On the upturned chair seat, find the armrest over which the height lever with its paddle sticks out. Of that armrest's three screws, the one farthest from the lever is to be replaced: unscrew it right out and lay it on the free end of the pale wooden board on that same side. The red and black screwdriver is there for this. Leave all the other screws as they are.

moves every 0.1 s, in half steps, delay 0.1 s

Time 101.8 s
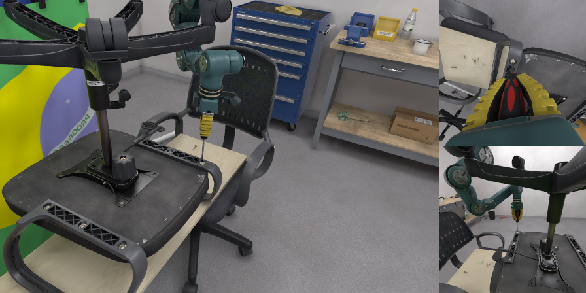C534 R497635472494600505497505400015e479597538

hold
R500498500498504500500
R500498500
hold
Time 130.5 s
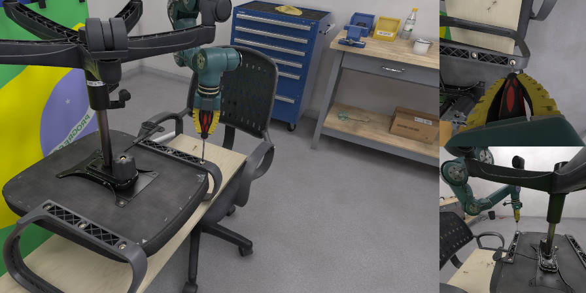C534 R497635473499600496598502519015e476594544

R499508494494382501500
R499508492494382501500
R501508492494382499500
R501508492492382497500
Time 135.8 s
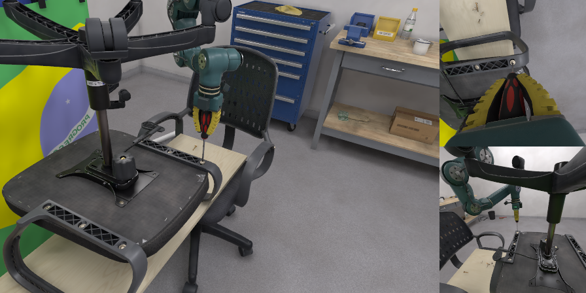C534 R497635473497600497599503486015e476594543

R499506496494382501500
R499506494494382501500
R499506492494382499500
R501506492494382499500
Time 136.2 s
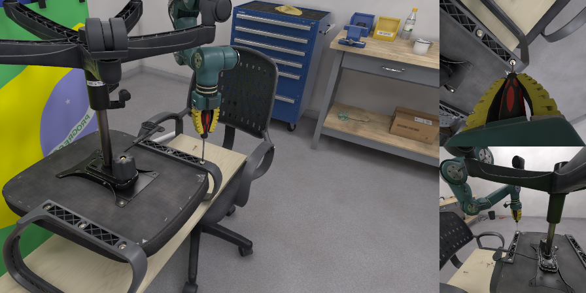C534 R497635473501600496573502568015e477594545

R503508492492382499500
R503506492492382497500
R503506492495380495500
R505506493495380495500
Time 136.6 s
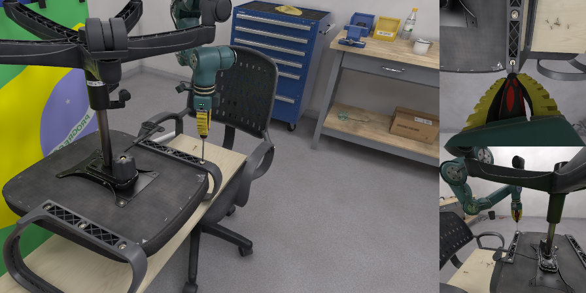C534 R496634473505600499493501600015e479595543

R505506495495382495500
R505508497495382493500
R505506497497382493500
R507506497497382495500e504512488
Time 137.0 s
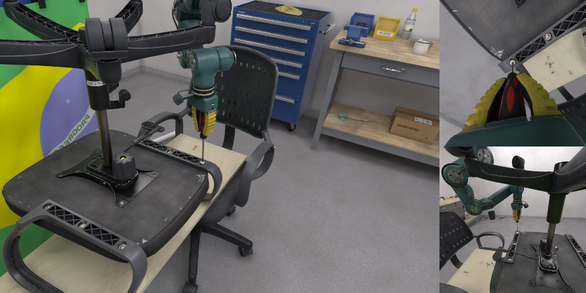C534 R496634472505600504425501566015e481596541

R506506499499392496500
R504498499499440496500
R504492501499500496500
R504492501499558496500
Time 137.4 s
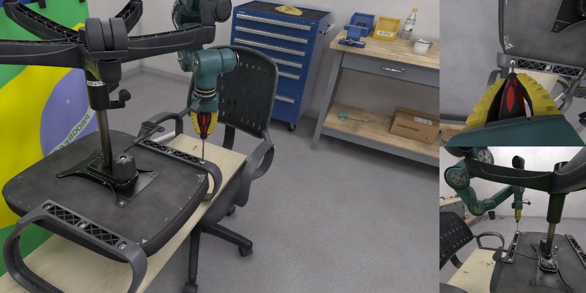C534 R497634472502600506400502502015e481597539

R504496499498596498500
R500500500500612500500
R498500500500616500500
R500500500500616500500
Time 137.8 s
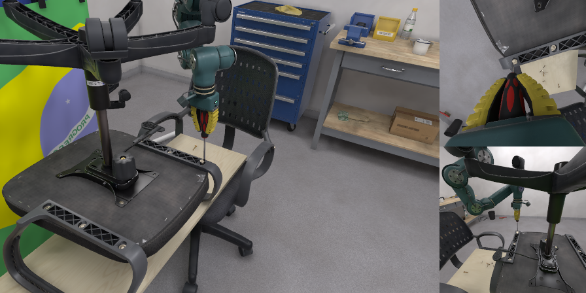C534 R497633472507600502427504568015e480596542

R500500500500616500500
R500500500500616500500
R500500500500616500500
R500500500500616500500
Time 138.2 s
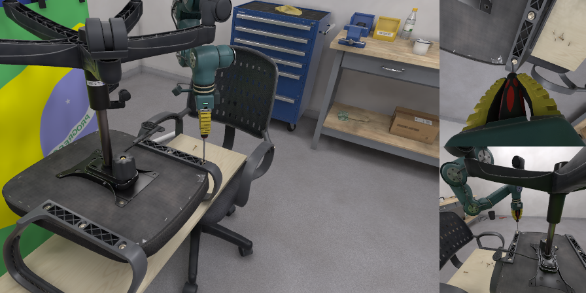C534 R497633472506600496507504600015e478595545

R500500500500616500500
R500498500500616500500
R500498498500616498500
R500500500500616498500
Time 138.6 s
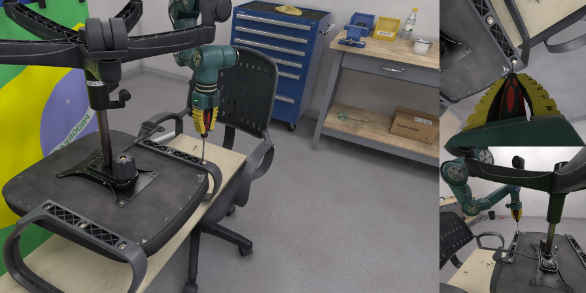C534 R497633472500600493582504558015e476595545

R500500500500616500500
R500500500500616500500
R500500500500616500500
R500500500500616500500
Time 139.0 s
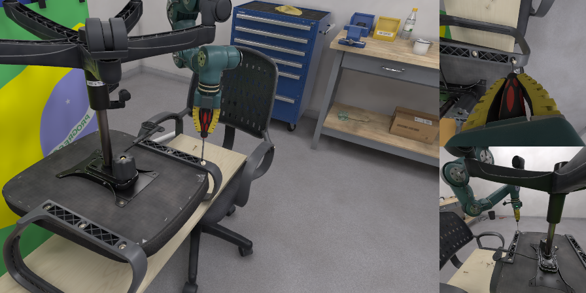C534 R497633472496600494599503484015e476596543

R500500500500616500500
R500500500500616500500e512500488
R500498500500616500500
R500500500500616500500
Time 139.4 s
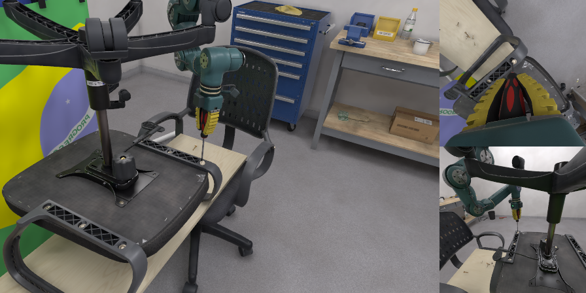C534 R497633472493600500550504413015e478597540

R500500500500608500500
R500500502500568500500
hold
hold
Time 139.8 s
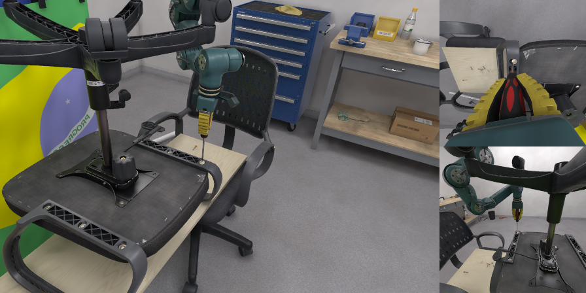C534 R497633472495600505478504403015e480595538

R500498498500500500500
Re499490504
R500500500
hold
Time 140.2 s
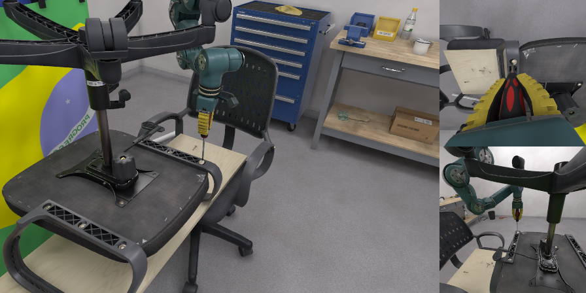C534 R497633472495600505478504403015e480595538

hold
hold
R500508500500492500500
R500514500500478500500
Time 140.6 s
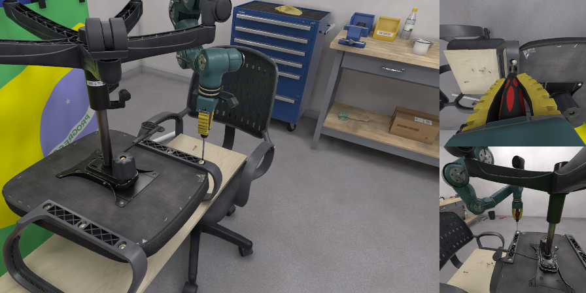C534 R497634472495600505478504402015e479595539

R500510500498442500500
R498510500498404500500
R498510500498386500500
R498510498498382500500
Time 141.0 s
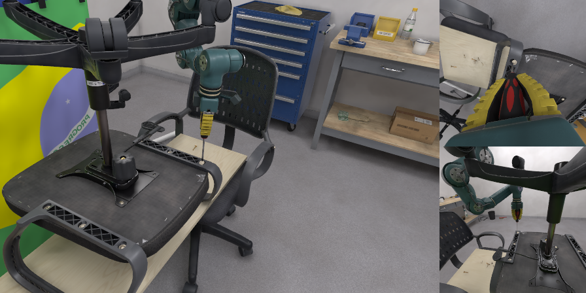C534 R497634472493600503531505405015e478595540

R498510498496382499500
R500510498496382499500
R502510500498382498500
R502510498498382498500
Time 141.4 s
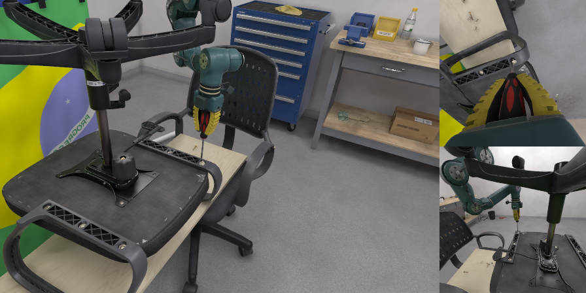C534 R497634472494600496593505464015e475594543

R502508498498382498500
R504508499499382496500
R504508499499382496500
R506506499499380496500
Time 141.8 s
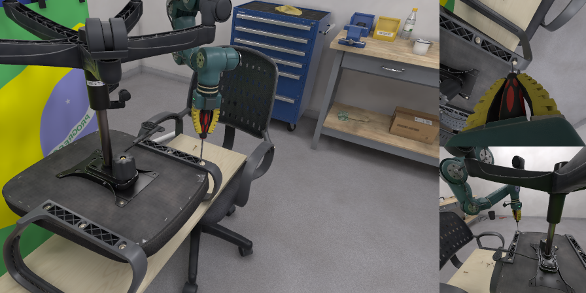C534 R496634472497600494592505540015e475593545

R501504504502382498500
R500504502502382500500
R500504502502382500500
R499502504502382502500
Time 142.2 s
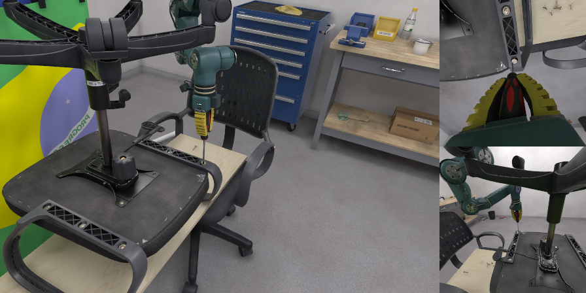C534 R497635471506600495515505599015e478594546

R499502504502384502500
R499502504502384502500
R498504502502384502500
R498504502502384502500
